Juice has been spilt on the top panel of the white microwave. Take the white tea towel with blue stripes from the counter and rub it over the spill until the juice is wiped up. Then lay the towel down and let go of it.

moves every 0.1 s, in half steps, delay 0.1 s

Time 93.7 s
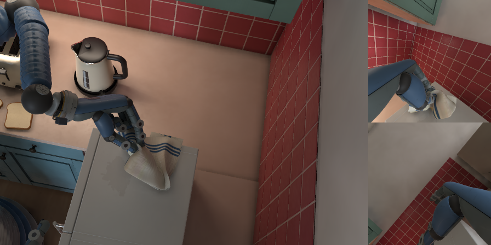C564 R457775291568504573573484434154t526483696i537667699m507668700r478668694e329726196 L495803378555568451430505428000t527440697i532414699m511428601r482431590e395791484

L562408585500472498500e515472477
L567420588500468498500e520474472
L572442593499462496500e525484469
L575464598499458496500e528486465
L577492600499456496500e530496466
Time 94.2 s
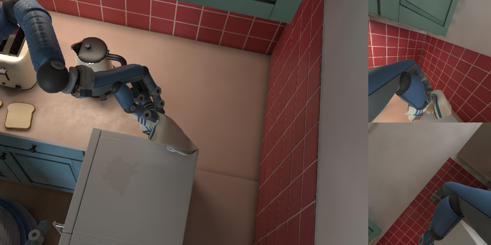C564 R457775291568504573573484433154t526483696i537667699m507668700r478668694e329725196 L509786396563568462445504417000t527440697i532414699m511428601r482431590e396784481

L577514600501454496500e532504464
L573540598501456496500e534514464
L571560591501456496500e531522468
L565576586501460496500e534528466
L562588581503462497500e534534466
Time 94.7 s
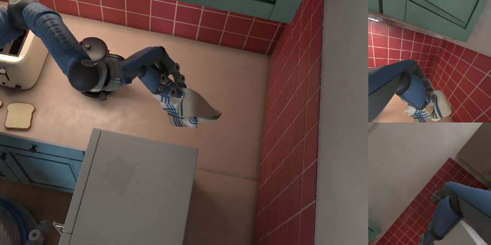C564 R457775291568504573573484433154t526483696i537667699m507668700r478668694e329725196 L526789418571567481471503404000t527440696i532413699m511428601r482431590e401784476

L557596576503466497500e531540470
L554602573503468497500e531544470
L550606570503472497500e531548470
L549610566503474497500
L545614565502476498500
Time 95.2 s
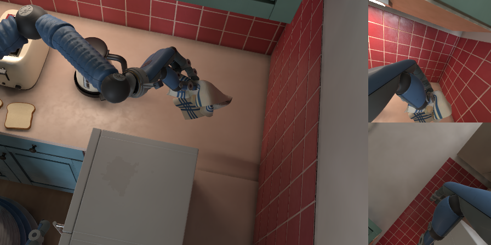C564 R457775291568504573573484433154t526483696i537667699m507668700r478668694e328725196 L539809435574567498494504400000t527439696i532413699m511428601r482431590e406791471

L544616563500478498500
L542618560500480498500
L540618560501480496500e529554461
L538618559503482497500e529560459
L536620559502484498500e530560455
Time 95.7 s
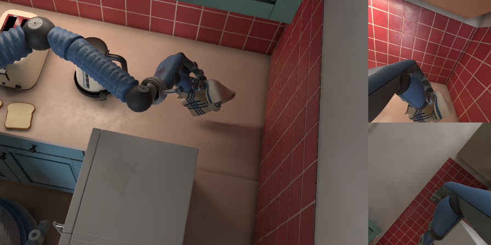C564 R457775291568504573573484433154t526483696i537667699m507668700r478668694e328725196 L549833449574567510510504401000t527439696i532413699m511428601r482431590e410800467

L536620559502486498500e529558453
L534620560502486498500e530560447
L534622559502488498500e526564444
L532620560502490498500
L530620560500492498500
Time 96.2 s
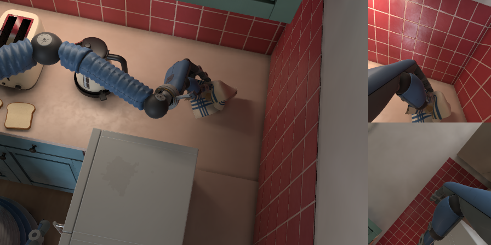C564 R457775291568504573573484433154t526483696i537667699m507668700r478668694e328725196 L557858463572567518520505402000t527439696i532413699m511428601r482431590e415811459

L528620559500492498500
L525610556
L522600550502496498500
L515582544
L511568535502498498500
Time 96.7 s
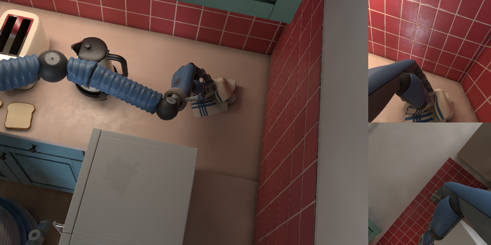C564 R457775291568504573573484433154t526483696i537667699m507668700r478668694e328725196 L564882476571567522525504403000t527439696i532413700m511428601r482431590e419821449

L506552528
L504538521
L500524510
hold
hold
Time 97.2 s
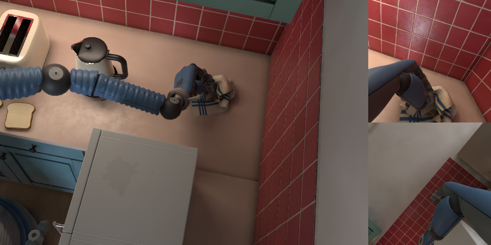C564 R457775291568504573573484434154t526483696i537667699m507668700r478668694e328725196 L568892483571566523527505404000t527439696i532413700m511428601r482431590e421828440

hold
hold
hold
hold
hold
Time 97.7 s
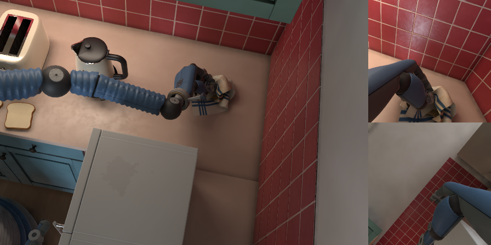C564 R457775291568504574573484434154t526483696i537667699m507668700r478668694e328725196 L568893483571566523527505404000t527439696i532413700m511428601r482431590e421828440

L492494498500500500500
hold
hold
hold
hold
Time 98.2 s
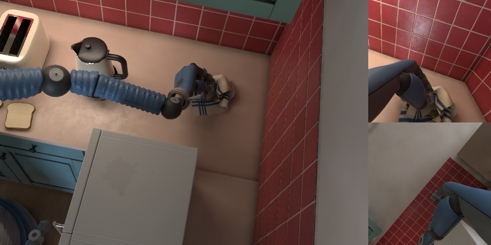C564 R457775291568504573573484434154t526483696i537667699m507668700r478668694e328726196 L568892483571566523527505404000t527439696i532413700m511428601r482431590e421827440

L492494498
hold
L492494498
hold
hold
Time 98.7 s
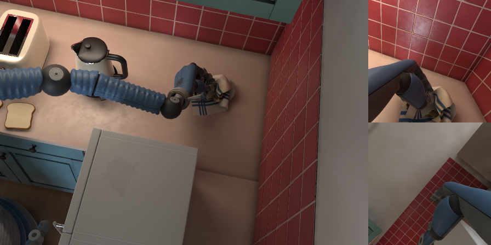C564 R457775291568504574573484434154t526483696i537667699m507668700r478668694e328726195 L567892483571566523527505404000t527439696i532413700m511428601r482431590e421827441

Lt502479493i502522491m500500501r500501501
Lt501492497i500508496m500502507r500503506
Lt501508501i498490500m500501509r500504512
Lt501515502i498483501m500501510r500500511
Lt500517502i497482501r500501509
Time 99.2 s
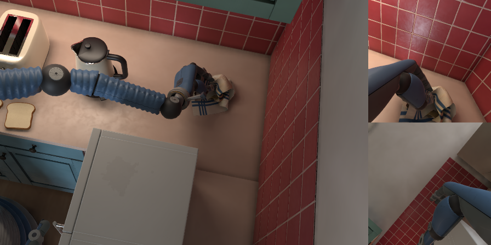C564 R457775291568504574573484434154t526483696i537667699m507668700r478668694e328725195 L567892483571566523527505404000t526440696i531411699m511430607r482434597e421827441

Lt500509501i498487501r500501506
Li498493500m500500504
hold
L493492496t500506500i499495500m499500504
L490488492t500514500i499489500m499500503
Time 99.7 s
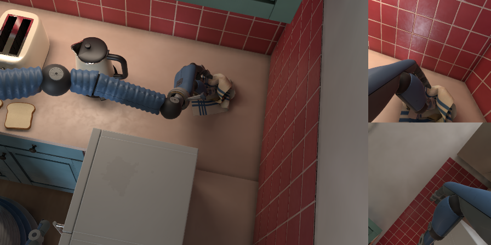C564 R457775291568504574573484434154t526483696i537667699m507668700r478668694e328726195 L567892483571566523527505404018t527455698i527391700m511430616r482435607e421827441

L488476491i499491500m500500503
L484456490m500500502
L479432491500502500500
L475408493
L471394492t500501500
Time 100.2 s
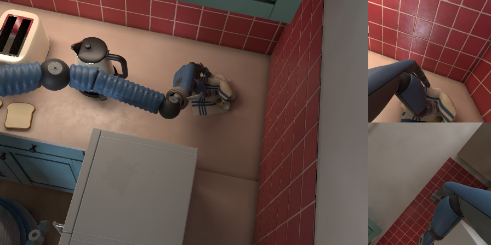C564 R457775291568504574573484434154t526483696i537667699m507668700r478668694e328726195 L566887482571566524527505404037t526468698i527381700m511430619r482435607e419824446

L471386492
L471390492
L473402492
L479420493e496476511
L483438494
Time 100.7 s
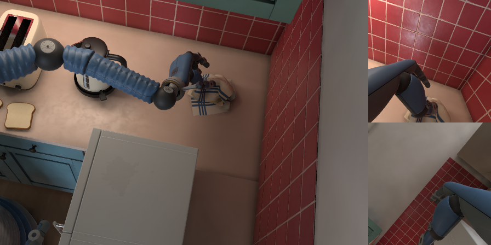C564 R457775291568504574573484434154t526483696i537667699m507668700r478668694e328726195 L560867480572566523526505404038t527469698i527381700m511430619r482435607e415813458

L487458495
L493474496
hold
L496492499
hold
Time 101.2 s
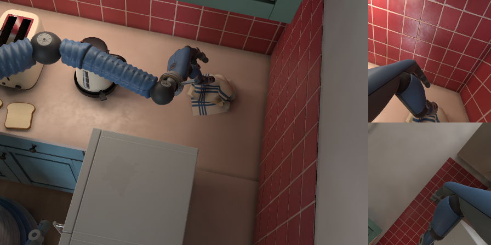C564 R457775291568504574573484434154t526483696i537667699m507668700r478668694e328726195 L558859480571566523526505404038t527469698i527381700m511430619r482435607e414810461

hold
hold
hold
hold
L495492497
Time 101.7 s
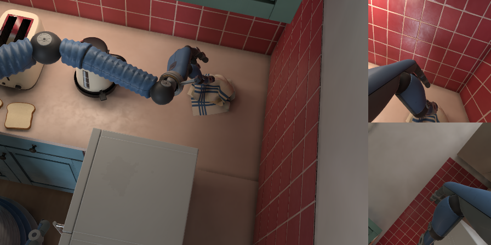C564 R457775291568504574573484434154t526483696i537667699m507668700r478668694e328726195 L558859480571566523526505404038t527469698i527381700m511430619r482435607e414810461

L493490496
hold
hold
hold
hold
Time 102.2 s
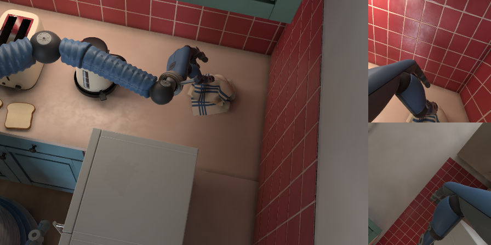C564 R457775291568504574573484434154t526483696i537667699m507668700r478668694e328726195 L558858479571566523526505404038t527469698i527381700m511430619r482435607e413810462

hold
hold
hold
hold
hold
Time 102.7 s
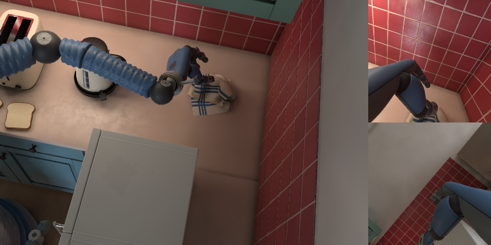C564 R457775291568504574573484434154t526483696i537667699m507668700r478668694e328726195 L558858479571566523526505404038t527469698i527381700m511430619r482435607e413810462

hold
hold
hold
hold
hold
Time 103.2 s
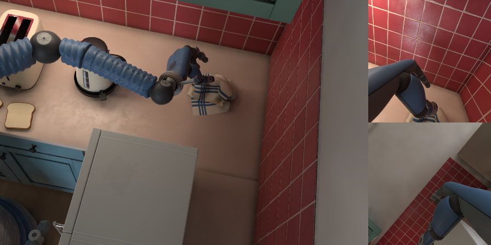C564 R457775291568504574573484434154t526483696i537667699m507668700r478668694e328726195 L558858479571566523526505404038t527469698i527381700m511430619r482435607e413810462

hold
hold
hold
hold
hold
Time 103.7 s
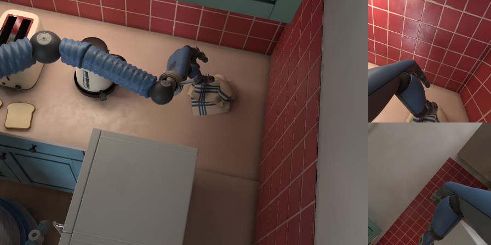C564 R457775291568504574573484434154t526483696i537667699m507668700r478668694e328726195 L558858479571566523526505404038t527469698i527381700m511430619r482435607e413810462

done
